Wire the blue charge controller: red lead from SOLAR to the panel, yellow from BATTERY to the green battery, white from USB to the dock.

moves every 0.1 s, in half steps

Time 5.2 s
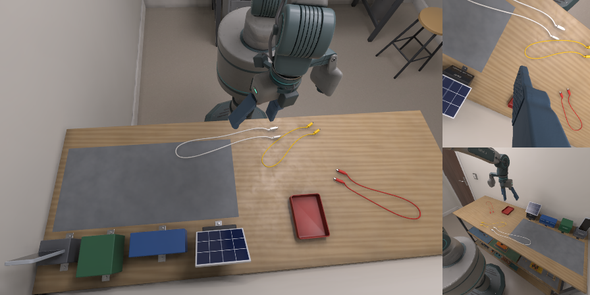C566 R536630331500600500594500534090e544535422

R501498504500500500460
R505500503500498500460
R509502503500492500460
R518508503497484499500
R528512502496476499460
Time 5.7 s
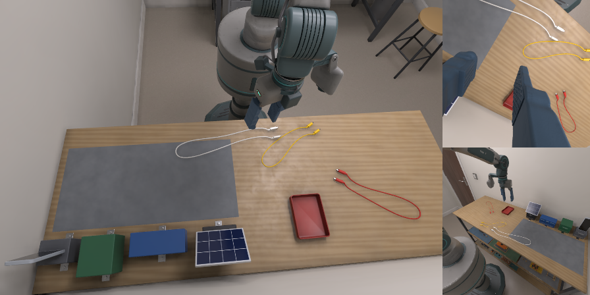C566 R538632331501600499591500541050e545535422

R535516499496470499476
R540520500496466499500
R542524501496464499500
R542522499496462499500
R542522499496462499500
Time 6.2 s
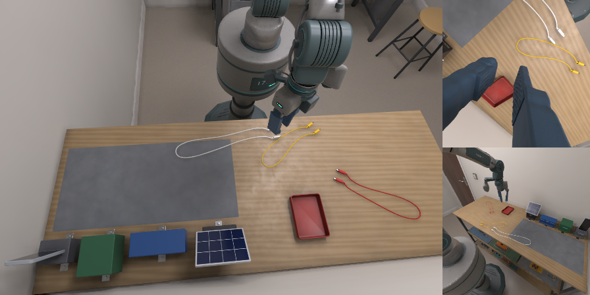C566 R548637331502600496575501566026e547535421

R542522499495462497500
R542522501495462497500
R540522502496464499500
R542522499494464500500
R542520499494462500500
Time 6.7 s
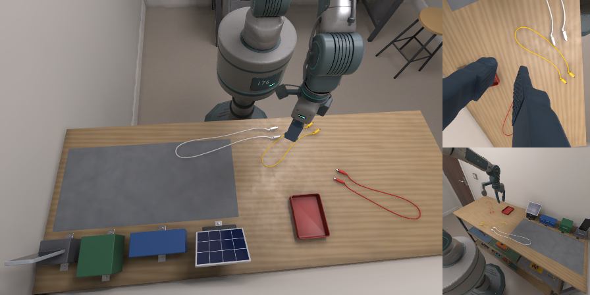C566 R558644330504600493549504587026e550536420

R542520501494462500500
R540522500494464502500
R542522499494464502500
R542522499494462500500
R540522502494462500500
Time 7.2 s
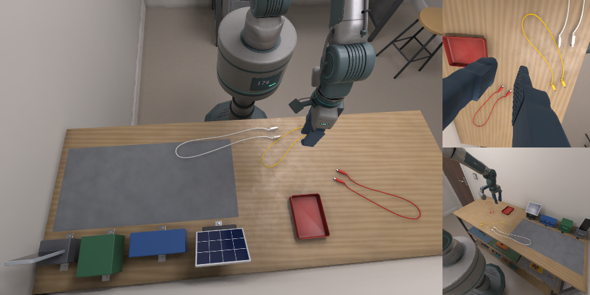C566 R570651329506599489513510599026e553537417

R540522500494464502500
R542522499494464502500
R542522499492462502500
R540522500492462502500
R540522500492464502500
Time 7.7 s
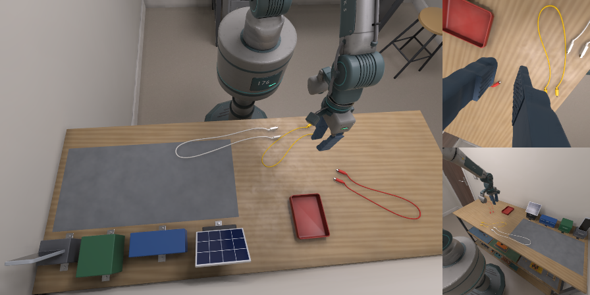C566 R581657329508599486479516596026e557539415

R542522499492464502500
R542522499492464502500
R542522499492464502500
R540522500493464504500
R540522500493462504500
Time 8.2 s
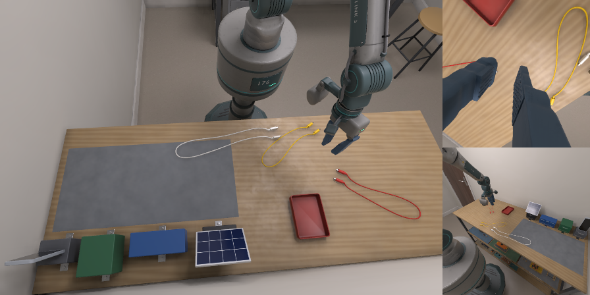C566 R591663328510598482451520585026e562541411

R540522500493462504500
R540520500493464504500
R540520500491464505500
R542522499491464505500
R542522499491464505500
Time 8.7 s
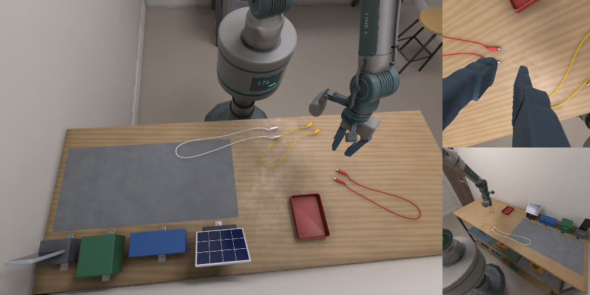C566 R603670328511597479422522559026e567544408

R539522498491464505500
R540522500491464505500
R540522500491464505500
R540522500491464505500
R539522498492464507500
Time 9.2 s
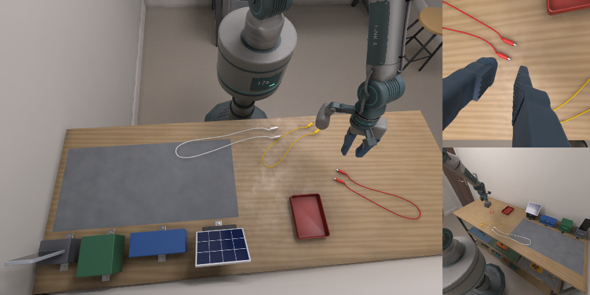C566 R614677327514596476406521529026e573548404

R539522498492464507500
R538520501492466507500
R534518500491470505500
R527514500493476504500
R517510501494484502500
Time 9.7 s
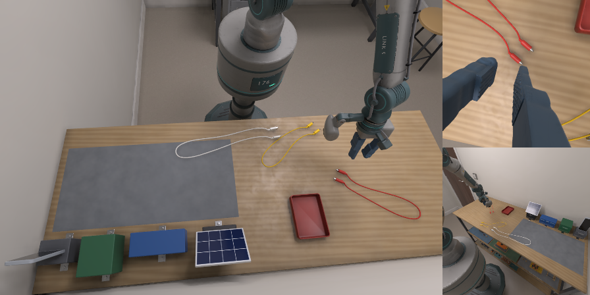C566 R622682327515595473401516503026e579552401

R509504501496490501500
hold
hold
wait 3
R497494503
hold
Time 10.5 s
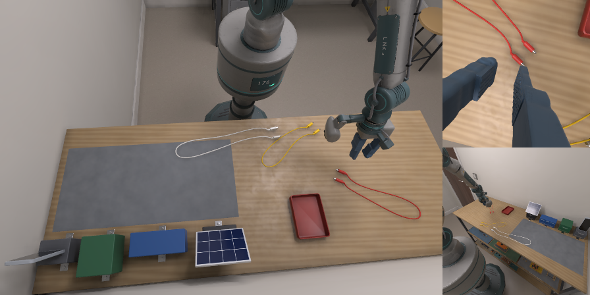C566 R624683327515595472401515498026e580552401

hold
hold
R498500501499496503500
R500504500497492505500
R502508499497486509500
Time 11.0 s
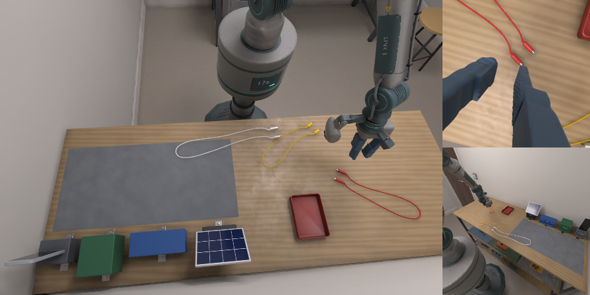C566 R624683327514595472401513494026e580552401

R503514497494480514500
R503516497493474517500
R505518496493470519500
R505518496494470521500
R505520496494470521500
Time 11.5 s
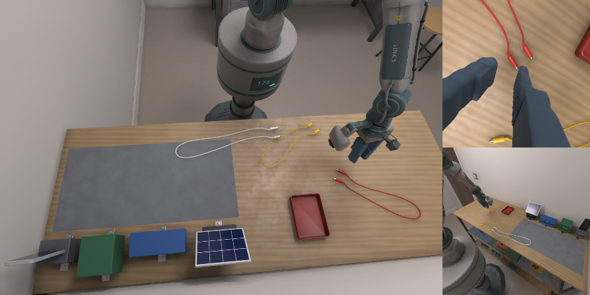C566 R625689325505595470405495469026e585556399

R503520497494470521500
R503518497494470521500
R505518496496470520500
R505518496496470520500
R503520497496470520500
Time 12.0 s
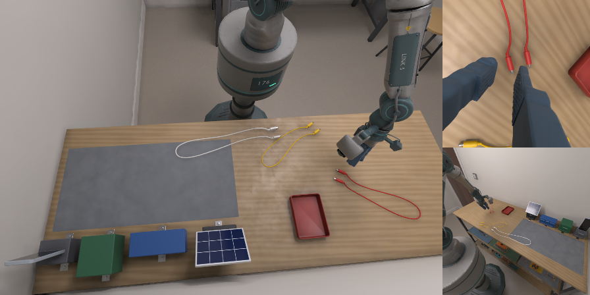C566 R627694324496594466420477445026e591561397

R505520496497470522500
R505520496498472521500
R505518496498472521500
R503518497498472521500
R503518497501472523500
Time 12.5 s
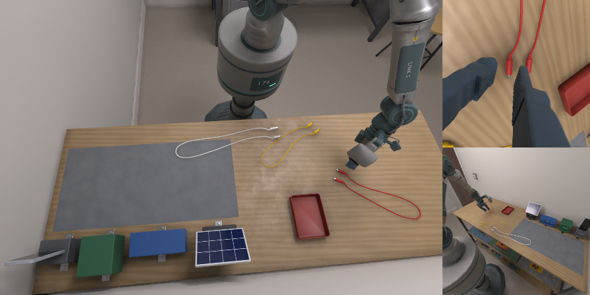C566 R629700323487592462443462427026e597567395

R503518497500474521500
R503516497500476519500
R501510497500482513500
R499504498501488508500
R498500501
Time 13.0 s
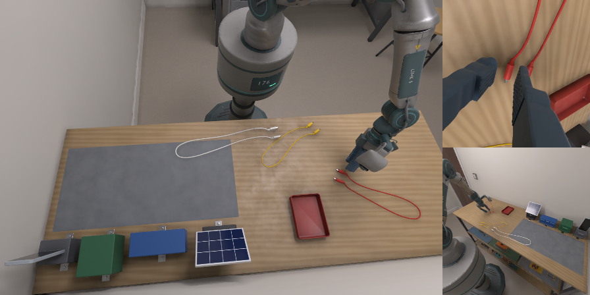C566 R630704322482590460461456419026e602572394

hold
hold
hold
R495502497502500499488
R493506492504500499500
R492510488
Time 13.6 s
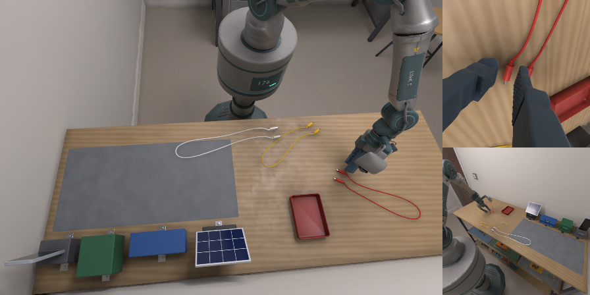C566 R629705321482591462462458418017e601573393

R492512488499498498500
R496510495497498499500
R497506499496500501500
hold
hold
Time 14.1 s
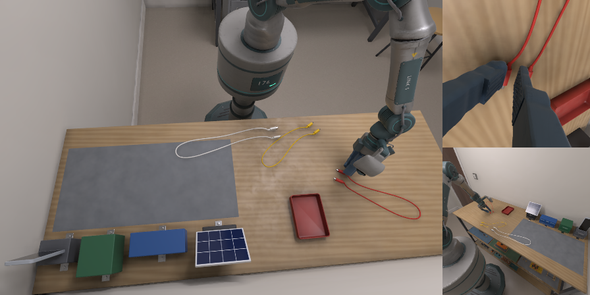C566 R629707319481590460462456418014e602575391

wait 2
R499500503
R499502503
R498504501
R496504501
R496502501
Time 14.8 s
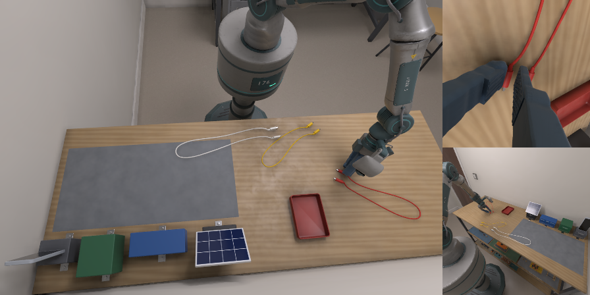C566 R629709319481590460462456418014e602576391

R498502501
R498502501
R499504503
R499502503
R498504501
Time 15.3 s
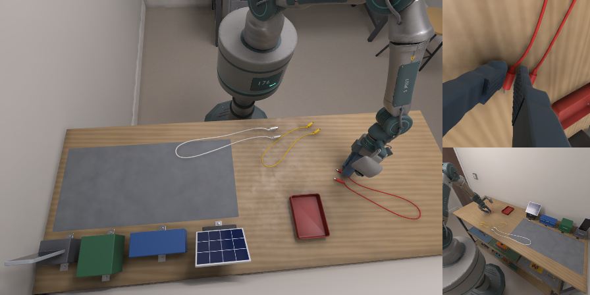C566 R629710319481590460462456418014e603577391

R496504501
R496504501
R496502501
R498502501
R499504503
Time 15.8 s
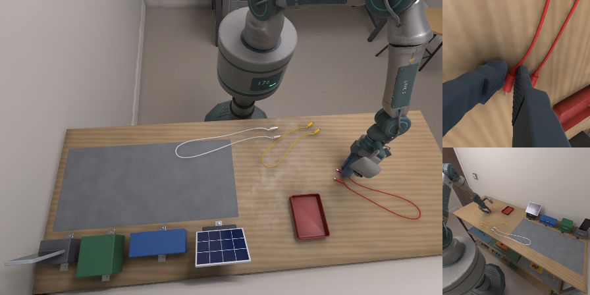C566 R629712319481590460462456419014e603578390

R499504503
R498498501
R496496501
hold
hold
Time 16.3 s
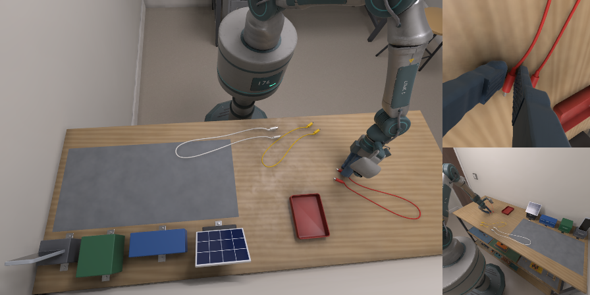C566 R629712319481590460462456418014e603578390

hold
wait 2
R499498503
R499500503
hold
R498500501
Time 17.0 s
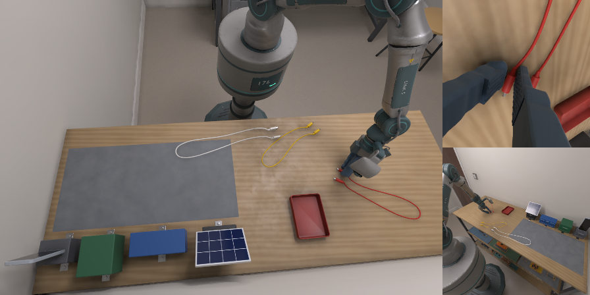C566 R629712319481590460462456418014e603578390

hold
hold
hold
R496500501
R497502503
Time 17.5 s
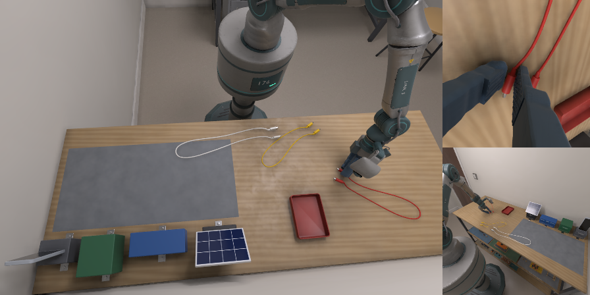C566 R629712319482590460462456419014e603579390

hold
hold
hold
R496510501500500500494
R496516501
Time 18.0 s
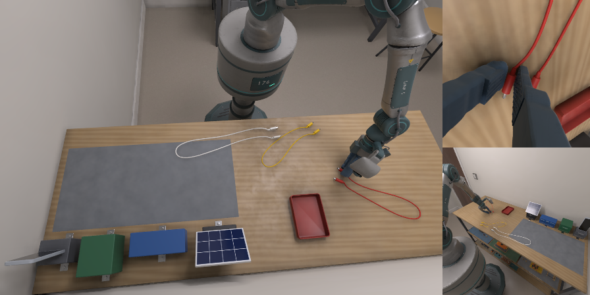C566 R629713319482590460462456419011e603579390

R496516501
hold
hold
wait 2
R496512499
R496508499
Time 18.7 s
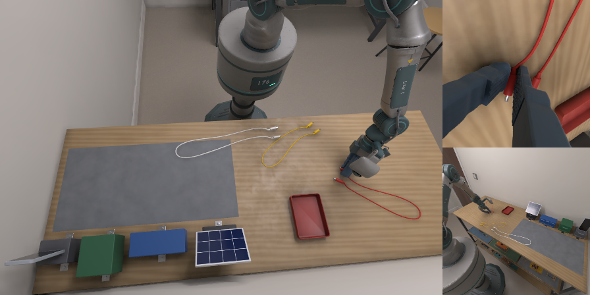C566 R629713319482590459462456419010e604579390

R494500495
R492490494
R491476490
R490462495499502498500
R485458500498510494500
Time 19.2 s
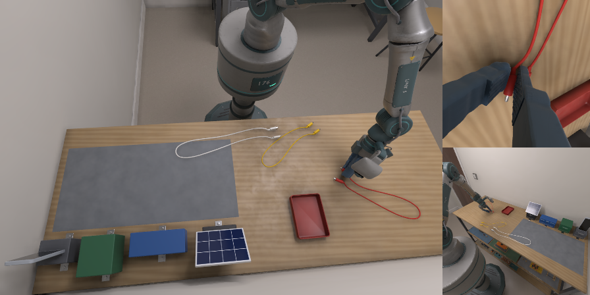C566 R628708318482590460461456419010e602576390

R478464503498518492500
R470474505496526489500
R466482505496530487500
R464486507495532485500
R464488507495534485500
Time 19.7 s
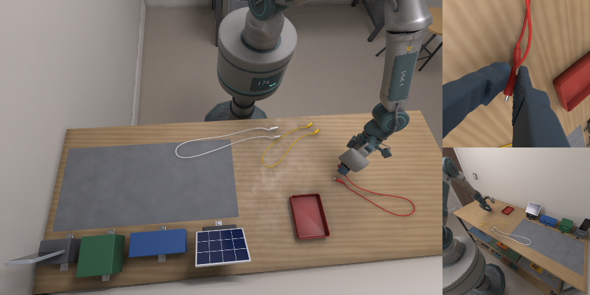C566 R620702319483591461437460434010e596570392

R463488508495536485500
R463488508493536485500
R463488510493534485500
R465490509495534485500
R464488507495534483500
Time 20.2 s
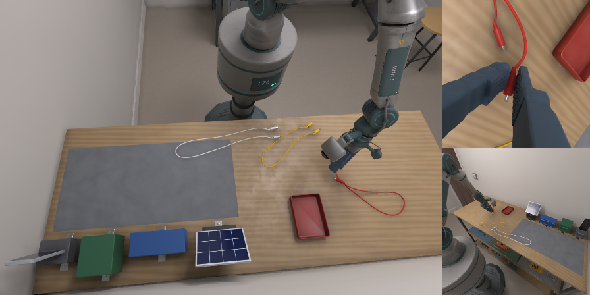C566 R611700320483591462414468460010e591565392

R463488508495534485500
R463488508495534485500
R463490508495536485500
R464490507495536485500
R465488509495534485500
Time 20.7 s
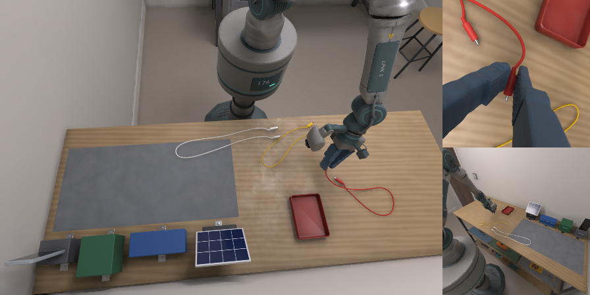C566 R602698322485592463402480491010e585561393

R465488509495534485500
R463490510496536487500
R463490508496536487500
R464488507495534485500
R463488508495534485500
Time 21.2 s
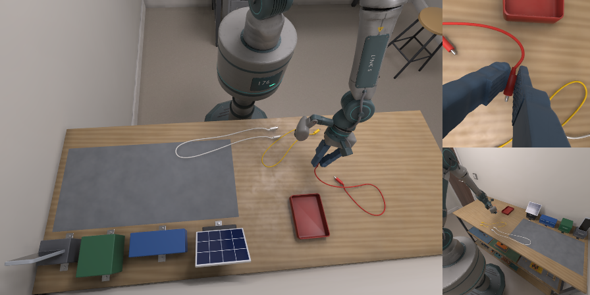C566 R593695323486592464403494523010e579557394

R463488510496536487500
R465488509496536487500
R465490509496536487500
R464490507495534485500
R464488507497534484500
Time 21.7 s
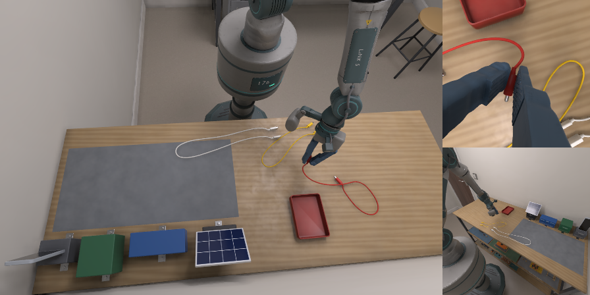C566 R584693325487593465415508552010e573554396

R465488509498536486500
R465488509496536487500
R465490509496536487500
R463490510496536487500
R465490509496536487500
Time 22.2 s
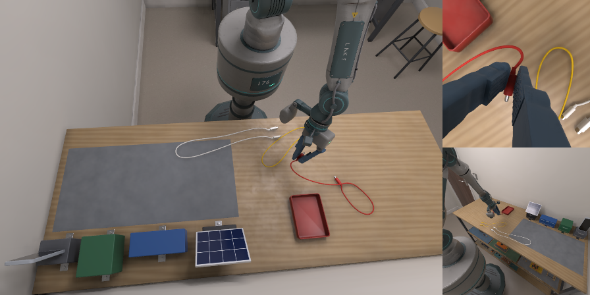C566 R574691326488593466439520577010e567550398

R465488509498534486500
R465488509498534486500
R465488509496536487500
R465490509496536487500
R465490509498536486500
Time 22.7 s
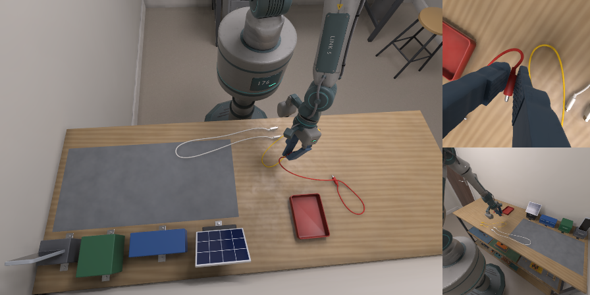C566 R565688328489594467470528591010e561548400

R465490509498536486500
R467488508498536488500
R467488508496536489500
R465488509496536489500
R465488509498536486500
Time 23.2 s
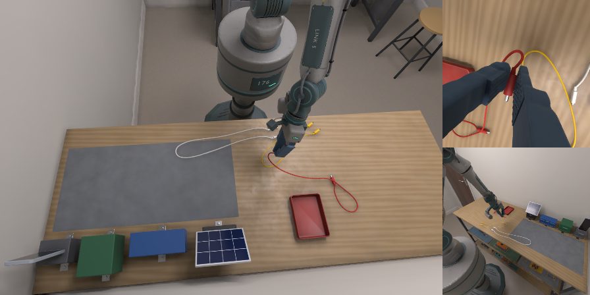C566 R556686330490594469505532595010e556545402

R467488508498536486500
R467488508496536489500
R465488509496536489500
R465488509498536488500
R465490509498536488500
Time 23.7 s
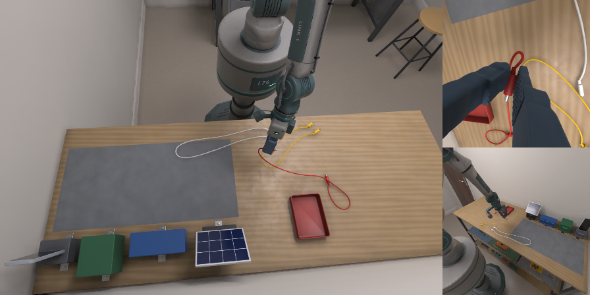C566 R547683331491595470539531587010e550544405

R467490508498536488500
R467488508498536488500
R467488508498536488500
R465488509496536489500
R467488508496536489500
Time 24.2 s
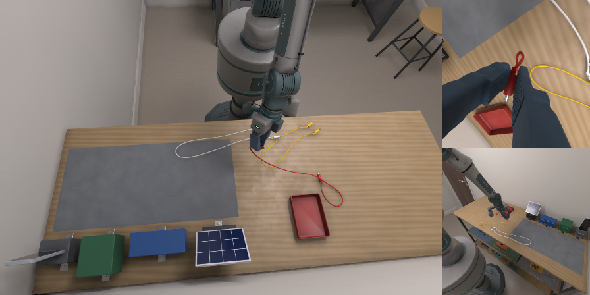C566 R538681333492595471568527568010e546542407

R467488508498536488500
R467488508498536488500
R467488508498536488500
R465488509498536488500
R465488509498536488500
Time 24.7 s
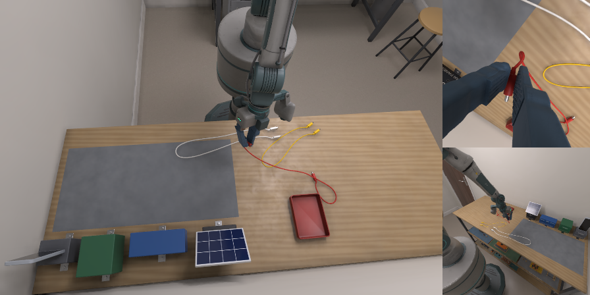C566 R529678334494596472589518541010e541541410

R467488508499536490500
R467488508499536490500
R469488510499534490500
R473490508499530492500
R481492506498522494500
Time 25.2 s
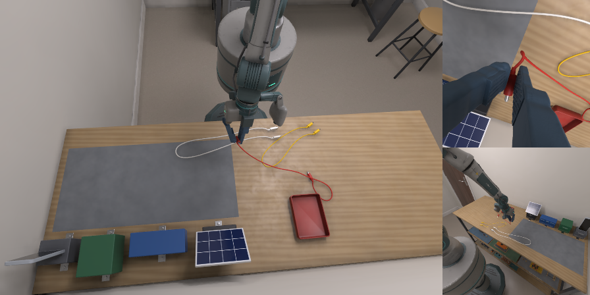C566 R521676336494596473599509512010e537540412

R489494504499514496500
R495494504
R499496503500502500500
hold
hold
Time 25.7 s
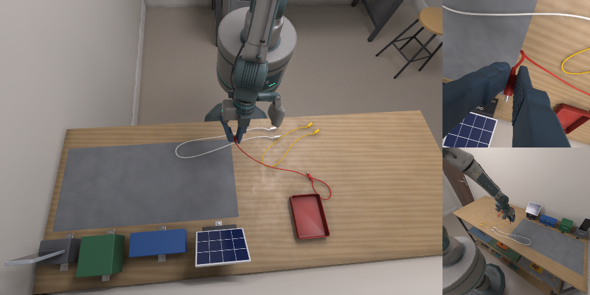C566 R520676336495596473599508508010e537540412

hold
hold
R503496503
hold
R503498503
hold
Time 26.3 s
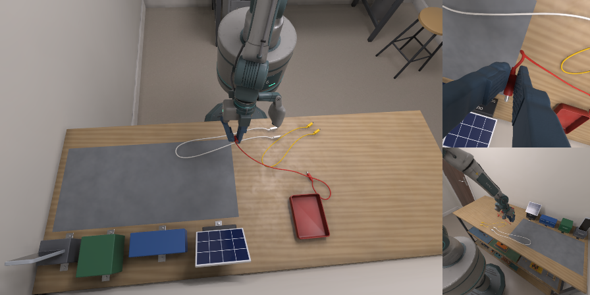C566 R520676336494596473599508508010e537540412

hold
hold
B500498500
B498491500
B496480500
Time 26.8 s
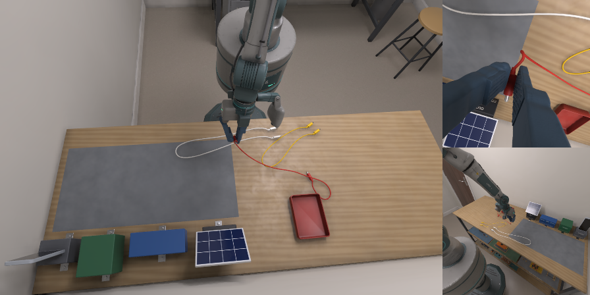C566 R518676336494596473599508508010e535540412

B493469500
R494498502499500498500 B491459500
B490451500
B489444500
B487438500
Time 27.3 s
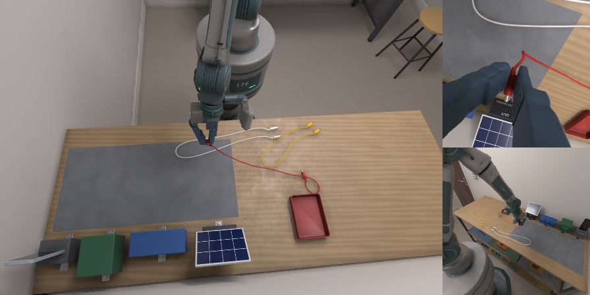C566 R493676332495596473599508508010e513540409

B486434500
B486432500
B486431500
B486433500
B487436499
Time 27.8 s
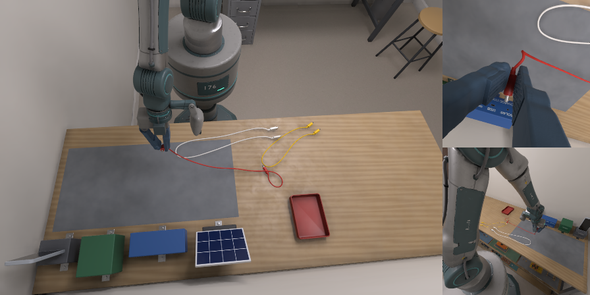C566 R460676328495596473599507508010e477540404

B488441499
B489447500
B490455500
B492464500
B495474500
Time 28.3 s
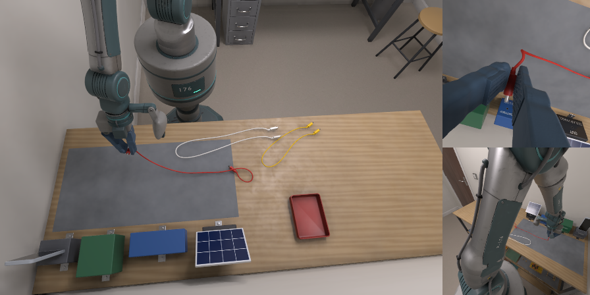C566 R432676324495596473599507508010e451540401

B497485500
hold
hold
hold
hold
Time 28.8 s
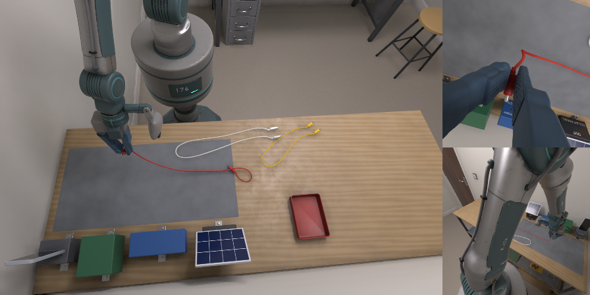C566 R431676324495596473599508508010e447540400

hold
hold
hold
hold
hold
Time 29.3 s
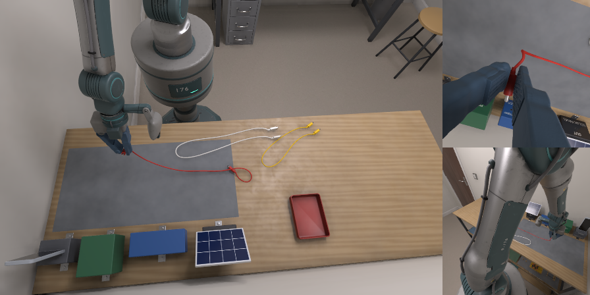C566 R430676324495596473599507508010e447540400

hold
R501498491
R502500474498500501500
R505504450496500499500
R507508431496500499500
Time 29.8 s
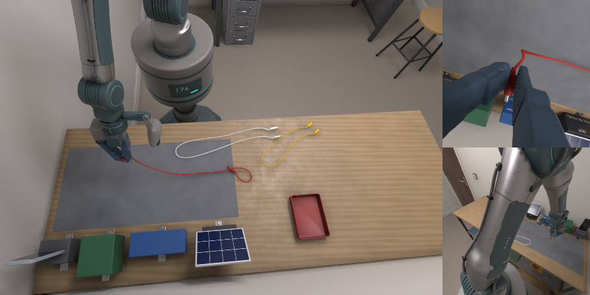C566 R431677316495596471599507508010e447542396

R508508413494500500500
R510508405494500500500
R509508403492500501500
R509508403
R504506408499498498500
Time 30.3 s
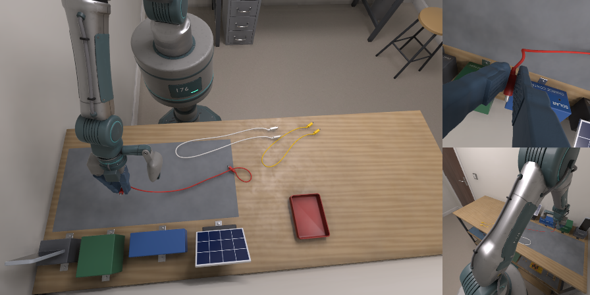C566 R433680291495595468599508507010e447552381

R502506413507498496500
R497508423517500493500
R493508431524500490500
R490506436528500489500
R489506440529498491500
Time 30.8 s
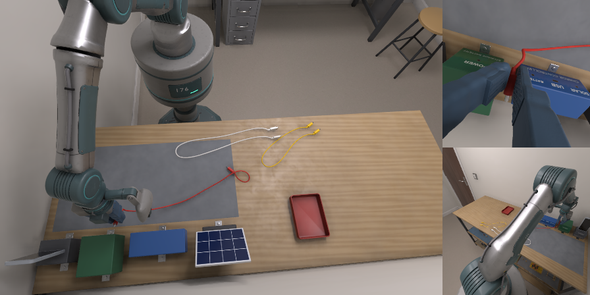C566 R431683271503599488600498509010e444570364

R491508446525498492500
R496508453519500494500
R498506467511500496500
R500504481
R502500493500500500500
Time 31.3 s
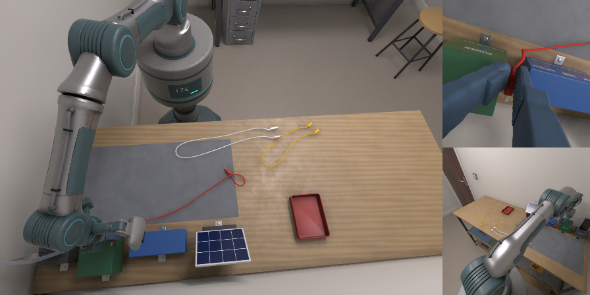C566 R430685261507600501599493509010e442594352

hold
hold
hold
hold
hold
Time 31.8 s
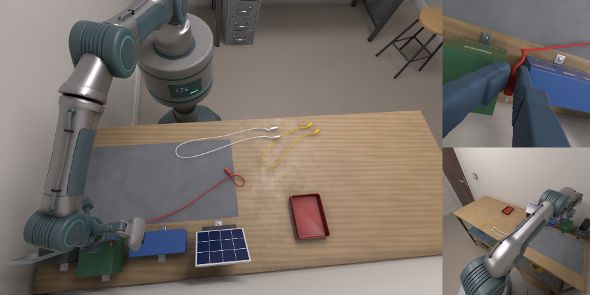C566 R431685261507600501599493509010e442594351

R496502501
R493508498
R491514497
R492518496
R496520499
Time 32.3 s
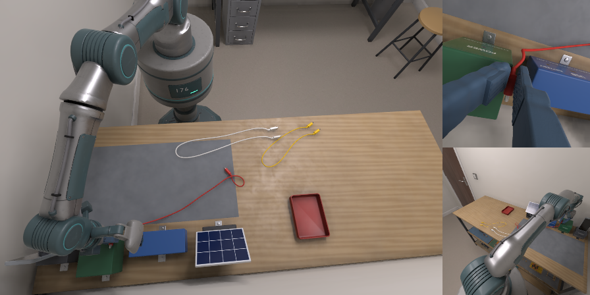C566 R429689259507600501599493509010e441598350

R501520502
R503512503
R503506503
R501506504
hold
